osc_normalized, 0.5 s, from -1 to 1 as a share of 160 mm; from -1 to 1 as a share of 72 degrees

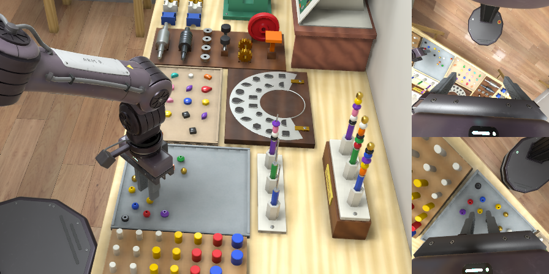R 318 -438 43, 0 0 -100, -34 94 0, 25. L 303 -52 413, 0 0 -100, 0 100 0, 110. Base. Camera 85 -1170 922, 32 65 -69, 90 -43 2

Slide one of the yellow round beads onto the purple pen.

[-0.003, 0.001, -0.009, 0.000, 0.000, 0.000, 0.54, 0.001, 0.001, 0.000, 0.000, 0.000, 0.000, -1.00, 0.000, 0.000, 0.000]
